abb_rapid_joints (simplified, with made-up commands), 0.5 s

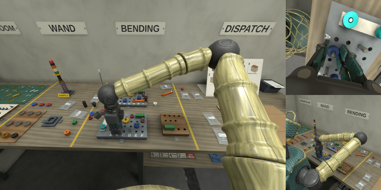R joints 113 23 74 125 -76 -73 17, 511 73 827, 0 0 -100, 98 -18 0, 30. Torso joints 461. Base. Head -9 37. Camera 136 -13 1324, 79 -12 -60, -15 -99 0
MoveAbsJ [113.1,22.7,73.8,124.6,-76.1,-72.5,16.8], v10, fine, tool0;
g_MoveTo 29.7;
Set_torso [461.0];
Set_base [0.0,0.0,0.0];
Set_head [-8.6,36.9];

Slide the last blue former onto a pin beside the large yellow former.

MoveAbsJ [113.2,22.7,73.7,124.6,-76.1,-72.4,16.9], v10, fine, tool0;
g_MoveTo 44.7;
